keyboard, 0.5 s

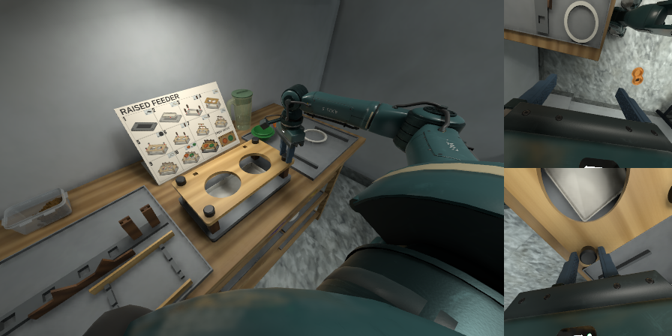R 121 409 519, 0 100 0, -34 0 94, 37. L -462 254 -137, 0 100 1, 69 1 -72, 110. Base. Head -34 42. Camera 532, 0 67 74, 100 0 0

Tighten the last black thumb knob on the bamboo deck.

R> r1 q59
